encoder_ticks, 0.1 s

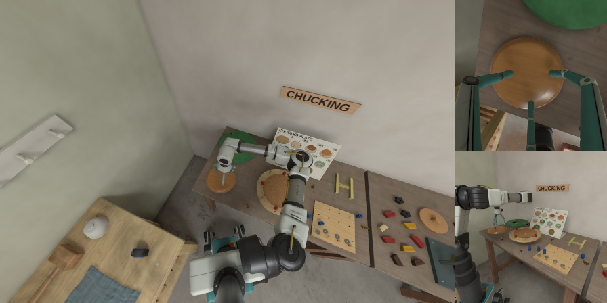R joints 90 37 -93 102 -95 81 19, 494 -57 41, 4 6 -100, -68 -73 -8, 90, tips 0 -51 199, 44 25 199, -45 25 200. Torso joints 330. Base. Head -10 58. Camera 91 -18 1006, 52 -9 -85, -17 -98 0
3071,2471,987,3213,972,2972,2262,90,0,-51,199,44,25,199,-45,25,200,330,0,0,2048,1934,2707

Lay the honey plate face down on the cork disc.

3082,2404,967,3151,990,3004,2269,89,0,-51,200,44,25,200,-44,25,200,330,0,0,2048,1935,2708
